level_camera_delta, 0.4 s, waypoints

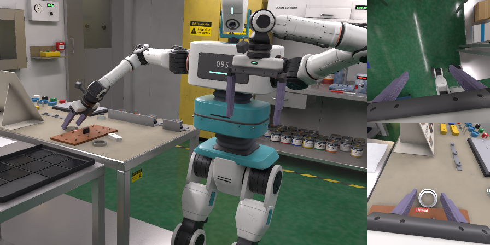R -511 482 1702, -56 74 38, 56 0 83, 74. L 204 240 1014, 0 100 0, -85 0 53, 128. Base. Camera 512, 1 25 97, 100 -5 0

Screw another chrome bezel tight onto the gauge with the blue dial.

R499511500 L500500500
